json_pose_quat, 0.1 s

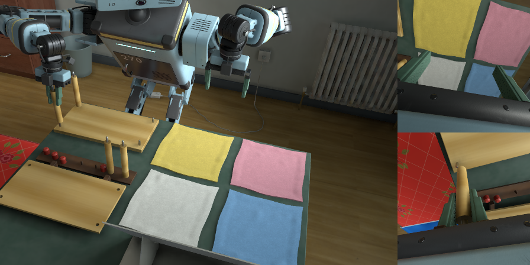R 517 -172 148, 20 0 -98, -1 100 0, 21. L 438 428 305, 0 0 -100, 0 100 0, 110. Base. Camera 1453 595 981, -74 -18 -65, -29 96 7
{"right": {"position": [0.517, -0.172, 0.148], "rotation": [0.099, -0.006, 0.995, -0.001], "gripper": 0.021}, "left": {"position": [0.438, 0.428, 0.305], "rotation": [0.000, 0.000, 1.000, 0.000], "gripper": 0.110}, "base": [0.000, 0.000, 0.000]}

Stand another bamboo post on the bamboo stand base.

{"right": {"position": [0.511, -0.181, 0.148], "rotation": [0.097, -0.007, 0.995, -0.002], "gripper": 0.000}, "left": {"position": [0.437, 0.428, 0.305]}}
